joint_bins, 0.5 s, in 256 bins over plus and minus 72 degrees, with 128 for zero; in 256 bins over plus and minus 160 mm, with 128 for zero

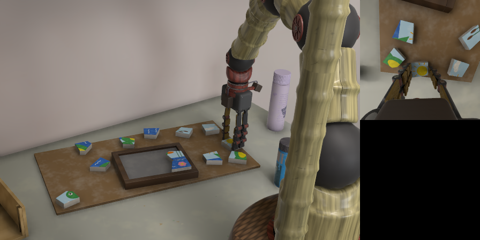R joints 34 29 48 59 0 43 -117, 573 -371 41, 1 0 -100, 99 -13 1, 49. Torso joints 360. Camera -343 728 851, 64 -61 -47, -67 -74 4

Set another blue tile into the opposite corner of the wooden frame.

128 124 127 130 128 131 128 83 128
